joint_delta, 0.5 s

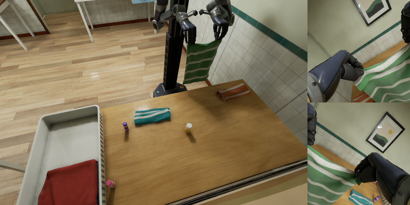R joints 11 -23 -41 140 -33 -54 18, 391 -90 1243, 51 9 -85, 86 1 52, 0, tips 15 39 125, 21 53 126, 3 52 127, -13 47 122, -28 49 110. L joints 78 29 -131 140 -34 -79 59, 390 94 1243, 52 -9 -85, -85 -1 -52, 0, tips 17 -36 125, 22 -52 126, 4 -50 126, -12 -47 122, -28 -49 109. Torso joints 841. Base. Camera 1155 -548 1733, -58 14 -80, 25 97 -1

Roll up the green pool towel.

R481430536490486581506501t504532484i499482492m502488493r500501500 L504553432489461499586500t502466484i496521490m501509495r500499500l500500500 B500500500
